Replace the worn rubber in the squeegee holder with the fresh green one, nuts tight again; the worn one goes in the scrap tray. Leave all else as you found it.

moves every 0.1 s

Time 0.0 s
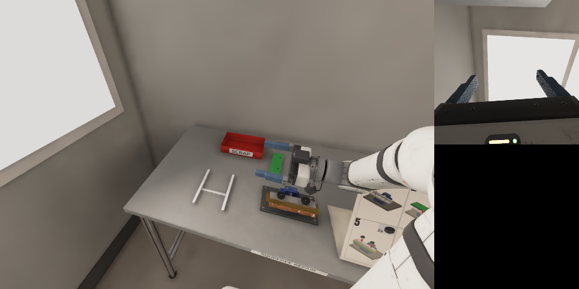C537 R532586349408507539462514409110e552520266

R500500500500500500460
R502503500496502497460
R506507501491505492460
R509511501486508487500
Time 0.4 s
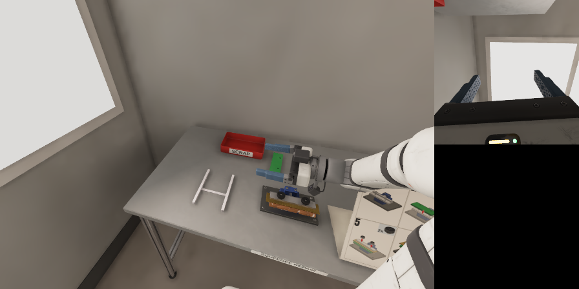C537 R534588349411517542459510409096e551520264

R512514501482511484460
R513515501480514483460
R514515501480516483462
R515515501480518484500
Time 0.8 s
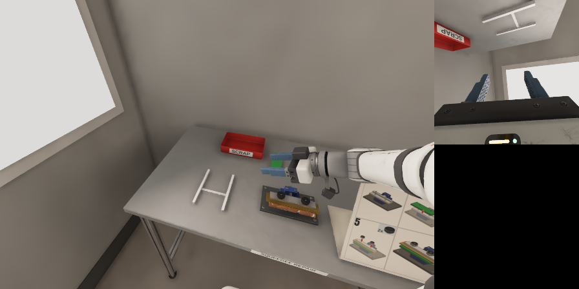C537 R539594350428549549442497418060e544519252

R517515500481519485500
R517515499482520485500
R517516499483522485500
R518515499484524486500
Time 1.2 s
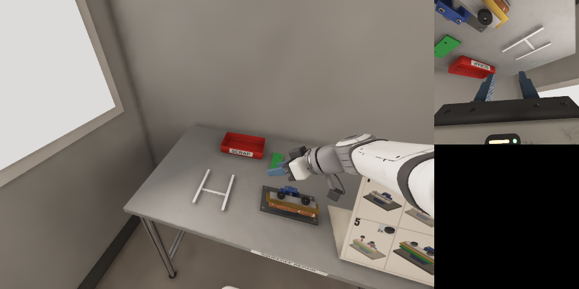C537 R545600350452571551423494437044e541520242

R519515498485525486500
R519514497487527487500
R519514497489528487500
R518512497491526488500
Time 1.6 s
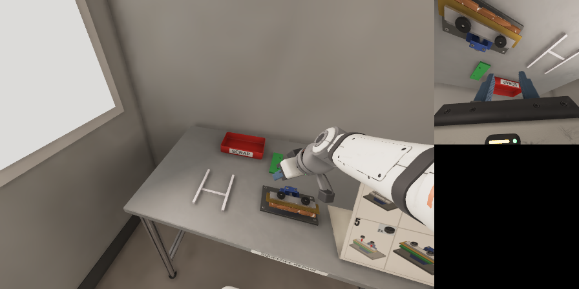C537 R554606349490587548403503474044e542521237

R516511498493523490500
R511507499496516493500
hold
R502500499
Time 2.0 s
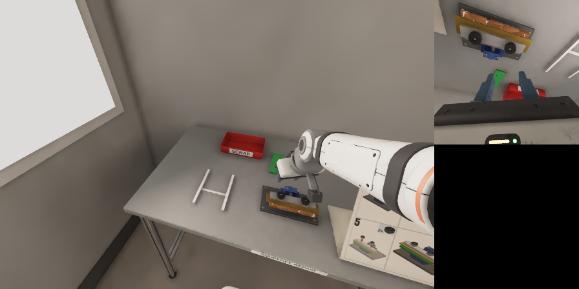C537 R558609349505590544401510492044e543520238

hold
hold
R499506499495500501500
R499514497487500502500
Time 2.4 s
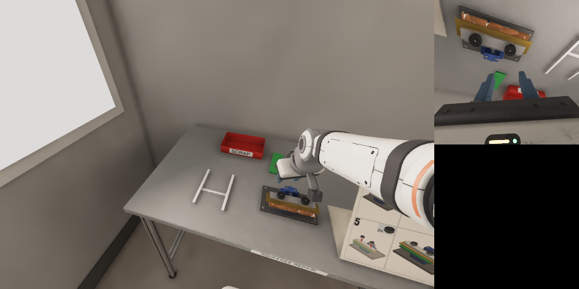C537 R558610348505592540401509492044e544520240

R498523497479500503500
R498528496474500503500
R497530496475499503500
R498529496480499503500
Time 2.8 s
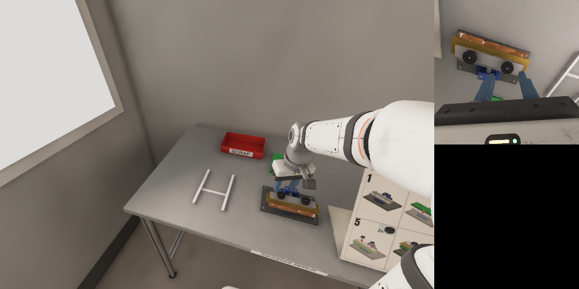C537 R557621347501600507401502489044e546519259

R499525497488500502500
R500520498
R500513499499500500500
hold
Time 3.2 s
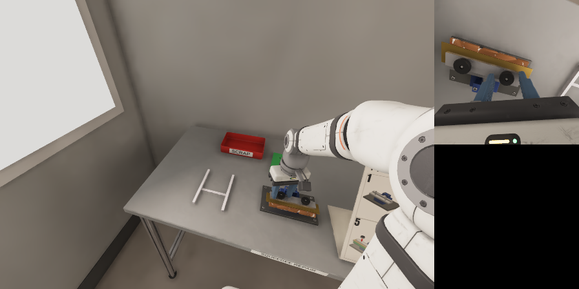C537 R557629346500600500401500489044e547520269

hold
hold
R500500500500500500471
R500500500500499500500
R500500501500494500500
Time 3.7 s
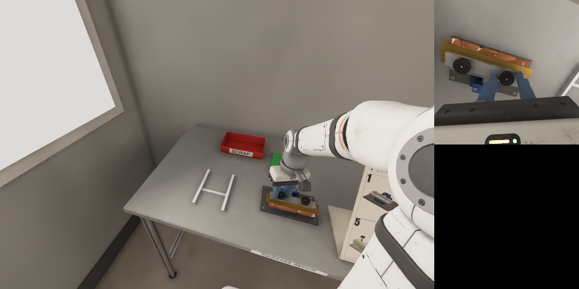C537 R557629346500600500401500489037e547520269

R500500500500474500500
R500500500500452500500
R500500500500439500500
R500500500500437500500
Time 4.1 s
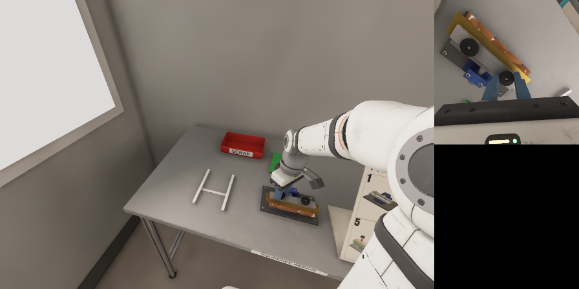C537 R557629346500600500422500437027e547520269

R500500500500437501500
R500500500500437501500
R500500500500437501500
R500500500500437501504
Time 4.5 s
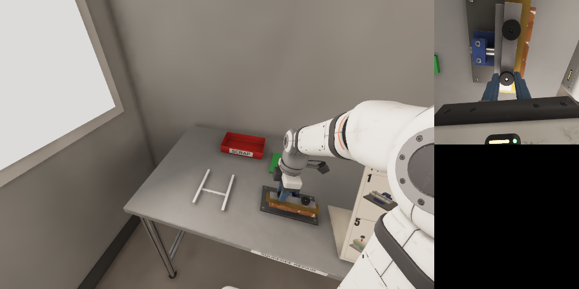C537 R557629346500600500500500400027e547520269

R500500500500436501500
R500500500500436501500
R500500500501437501500
R500500500501437501500
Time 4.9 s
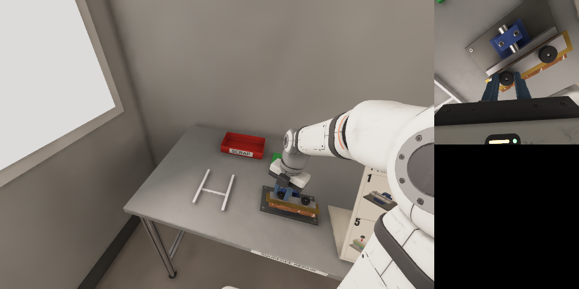C537 R557629346500600500578500437027e548520269

R500500500500437501500
R500500500500437500500
R500500500500437500500
R500500500501436501500
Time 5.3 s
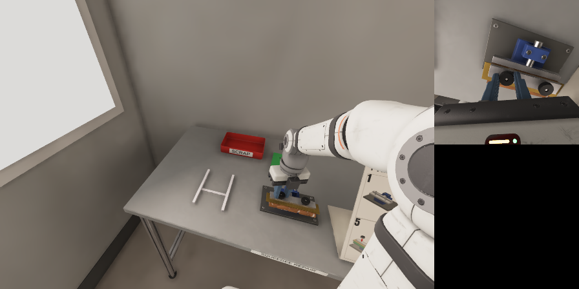C537 R557629346500600500598500521027e547520269

R500500500500436501500
R500500500500437501500
R501500500500437500500
R501500500500437500500
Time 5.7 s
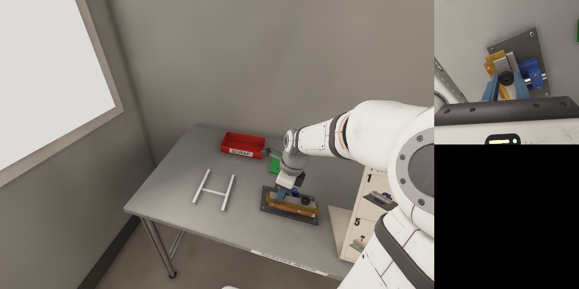C537 R557629346500600500545500590027e548520269

R501500500500437500500
R501500500500436500500
R501500500501436501500
R501500500501437501500
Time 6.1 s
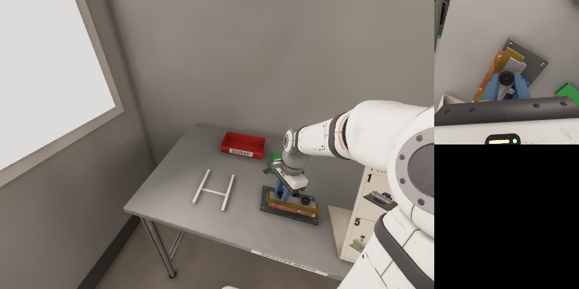C537 R557629346500600500458500591027e548520269

R501500500501437500500
R501500500501441500510
R501500500500462500500
R500500500500490500500
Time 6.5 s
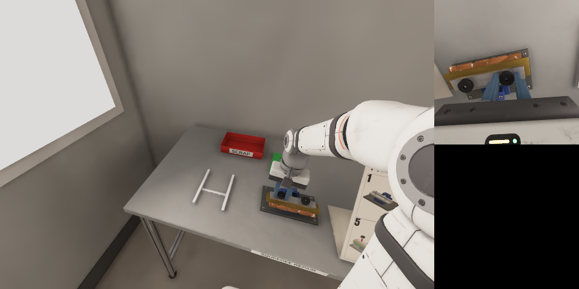C537 R557629346500600500408500540027e548520269

R500500500500523500500
R500499500500548500500
R500499500500561500500
R500500500500564500500
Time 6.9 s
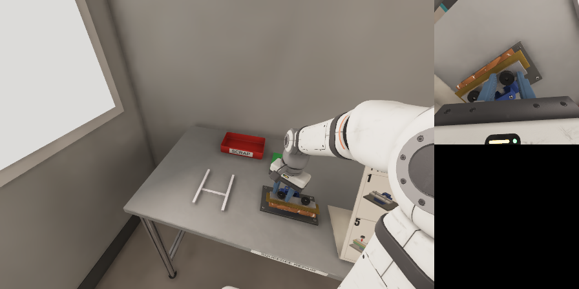C537 R557628346500600500430500572037e547520269

R500500500500563499500
R500500500499563499500
R500500500499563500500
R500500500500563500500
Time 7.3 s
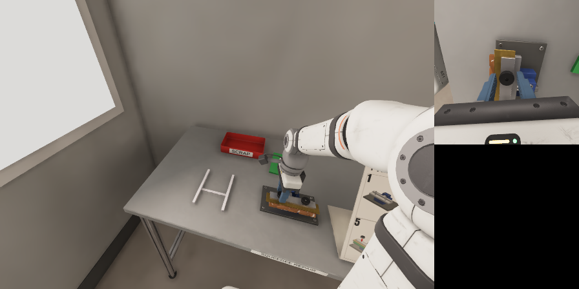C537 R557629346500600500523500597037e548520269

R500500500500563500500
R500500500500563500500
R500500500499563500500
R500500500499563499500
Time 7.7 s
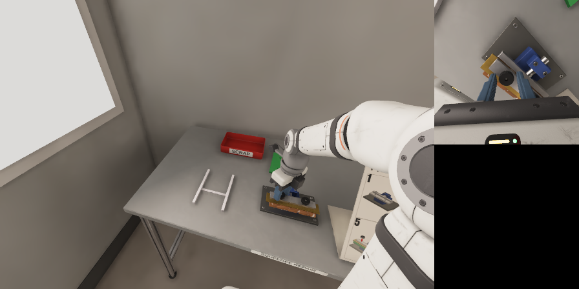C537 R557629346500600500585500553037e547520269

R500500500500563499500
R500500500500563500500
R500499500500564500500
R500500500500564500500
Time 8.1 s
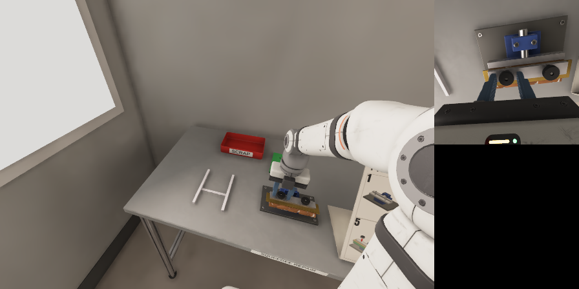C537 R557629346500600500594500467037e547520269

R500500500500563500500
R500500500500563500500
R500499500499563500500
R500500500499563500500
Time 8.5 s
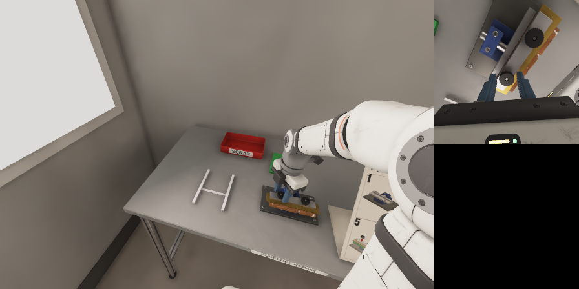C537 R557629346500600500533500406037e547520269

R500500500500563500500
R500500500500563499500
R500499500500563499500
R500500500500559500483
